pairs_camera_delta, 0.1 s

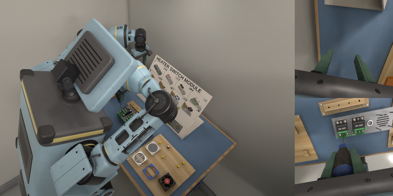R -145 -7 1011, -8 67 74, 67 58 -46, 29. L -48 -229 1300, -3 64 76, -85 38 -36, 51. Base. Camera 973, 4 -64 -76

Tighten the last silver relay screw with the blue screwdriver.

R: position x=+1 y=-6 z=-6 rotation rx=+0.3 ry=-1.3 rz=-0.9 grip=-29 | L: position x=+0 y=+0 z=+0 | base forward=+0 left=+0 turn_left=+0.0
